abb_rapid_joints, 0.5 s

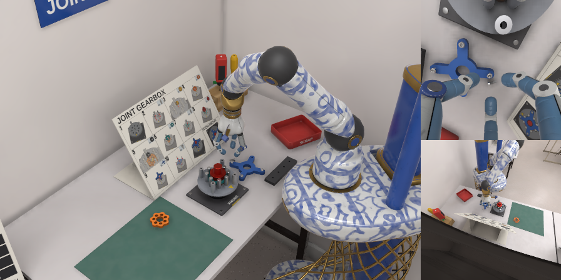R joints -12 39 -63 127 51 46 -28, 335 -231 81, 0 0 -100, 54 -84 0, 34, tips 0 -26 147, 22 12 147, -22 13 146. Torso joints 580. Base. Camera 663 1025 1148, -16 -77 -62, -98 20 0
MoveAbsJ [-12.1,38.6,-63.2,126.5,50.6,46.3,-27.8], vmax, fine, tool0;
g_MoveTo 34.4;
Set_thumb [0.0,-25.8,146.9];
Set_index [21.5,12.4,146.6];
Set_middle [-21.6,12.6,146.5];
Set_torso [579.6];
Set_base [0.0,0.0,0.0];

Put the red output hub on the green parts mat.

MoveAbsJ [-35.2,32.9,-75.3,123.6,39.9,54.6,-9.5], vmax, fine, tool0;
g_MoveTo 37.6;
Set_thumb [0.0,-26.8,146.8];
Set_index [23.2,13.2,146.7];
Set_middle [-23.2,13.4,146.5];
Set_torso [580.4];
